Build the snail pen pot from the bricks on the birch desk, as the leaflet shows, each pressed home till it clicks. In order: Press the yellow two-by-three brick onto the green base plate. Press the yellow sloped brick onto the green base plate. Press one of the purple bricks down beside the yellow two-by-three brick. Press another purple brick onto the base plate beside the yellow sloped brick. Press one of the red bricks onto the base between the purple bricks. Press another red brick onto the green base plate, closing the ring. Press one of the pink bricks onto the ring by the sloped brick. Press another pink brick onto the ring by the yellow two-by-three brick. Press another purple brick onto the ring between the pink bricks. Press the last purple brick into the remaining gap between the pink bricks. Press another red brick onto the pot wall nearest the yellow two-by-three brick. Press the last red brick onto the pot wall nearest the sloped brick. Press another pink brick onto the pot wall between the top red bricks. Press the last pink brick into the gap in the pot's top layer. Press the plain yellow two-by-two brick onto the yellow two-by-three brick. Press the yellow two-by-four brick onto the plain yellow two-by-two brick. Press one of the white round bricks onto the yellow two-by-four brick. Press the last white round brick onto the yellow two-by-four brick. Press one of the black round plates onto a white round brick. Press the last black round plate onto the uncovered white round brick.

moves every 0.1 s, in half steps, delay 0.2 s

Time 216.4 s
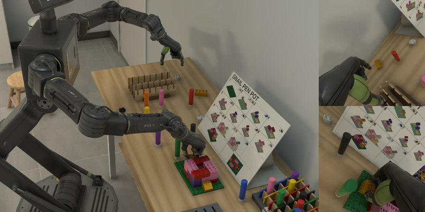C533 R537771587499600500594501535015t515526624i515567625m507545563r490543556l478542551e451700542 L521739720499600500400499506057t515502625i515403625m507456574r490459566l479461560e443697777

R482438496501488498500t500493500i500507500m500499505r500500503l500498504 L578552503e544518461
R450422490501470498500t500495500m500499506r500499504l500499503 L576556502499504497500
R420420483498452499500i500503500m500500506r500498507l501498506 L574552501499506497500
R413434480500444500500m500500506l501499503 L565550501
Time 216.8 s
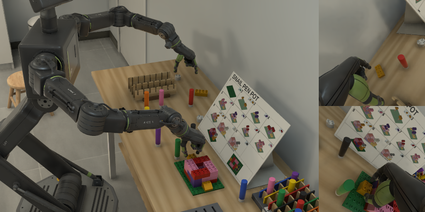C533 R535764586499600500592501539023t515520625i515573625m507545564r490542557l478541551e449696540 L539750721499600500401499511059t515503625i515402625m507456574r490459566l479461560e452700769

R418458482500446500500m500500505r500501503l500500503 L556546502501504498500
R435482488500458500500m500499504r500500502l500500502 L541540501
R453498492501470503500r500500502l501499502 L524532500
R474502495501484503500l501499502 L510516502499500497500
